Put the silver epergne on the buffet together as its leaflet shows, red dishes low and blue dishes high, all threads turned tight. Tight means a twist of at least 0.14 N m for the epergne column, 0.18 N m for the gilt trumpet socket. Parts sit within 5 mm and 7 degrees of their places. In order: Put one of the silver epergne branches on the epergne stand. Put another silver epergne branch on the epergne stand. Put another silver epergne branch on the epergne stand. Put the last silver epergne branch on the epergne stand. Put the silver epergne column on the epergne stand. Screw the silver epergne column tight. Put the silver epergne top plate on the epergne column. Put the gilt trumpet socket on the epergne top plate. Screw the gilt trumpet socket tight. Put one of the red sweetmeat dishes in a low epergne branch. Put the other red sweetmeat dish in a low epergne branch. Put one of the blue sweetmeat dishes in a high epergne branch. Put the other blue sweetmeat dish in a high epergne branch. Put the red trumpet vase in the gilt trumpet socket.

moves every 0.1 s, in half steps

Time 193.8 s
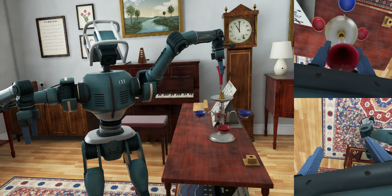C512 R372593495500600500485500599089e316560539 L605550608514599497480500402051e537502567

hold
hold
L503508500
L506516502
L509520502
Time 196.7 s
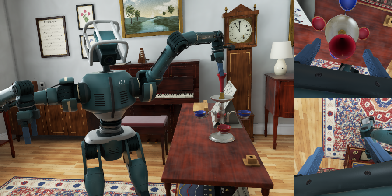C512 R372593495500600500485500599089e316560539 L604551608513599498480500402097e536503566

L437482494
L419494493
L413500491
L411504491
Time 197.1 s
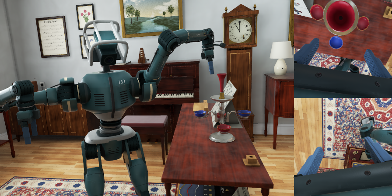C512 R372593495500600500485500599089e316560539 L588548607514599497480500402098e524500560

L412510492
L418522492
L425532492
L441530494e455504483
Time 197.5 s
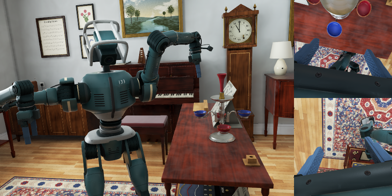C512 R372593495500600500485500599089e316560539 L570553606514599497480500402098e511501553

L460522496
L478512498
hold
hold
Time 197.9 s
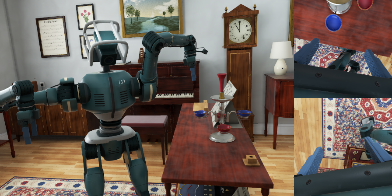C512 R372593495500600500485500599089e316560539 L565556605514599497480500402098e507501552

hold
hold
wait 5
L500502500
hold
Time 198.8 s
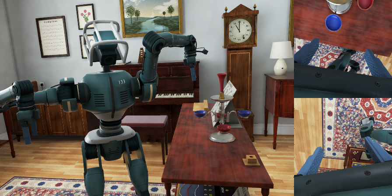C512 R372593495500600500485500599089e316560539 L565556605513599497480500402098e507501552

hold
hold
hold
hold
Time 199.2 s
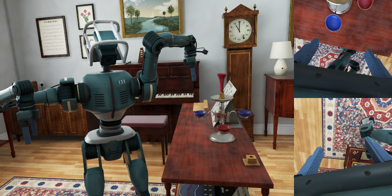C512 R372593495500600500485500599089e316560539 L565556605513599497480500402098e507501552

done
